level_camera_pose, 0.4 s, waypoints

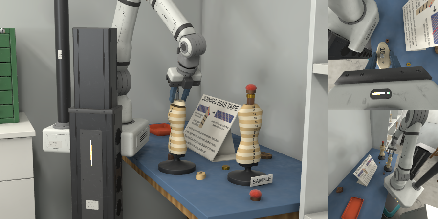R 50 237 1648, -20 85 49, 93 0 37, 36. Base. Camera 495, 0 17 99, 100 -1 0
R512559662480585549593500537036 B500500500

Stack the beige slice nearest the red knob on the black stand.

R512562662481585549593500537053
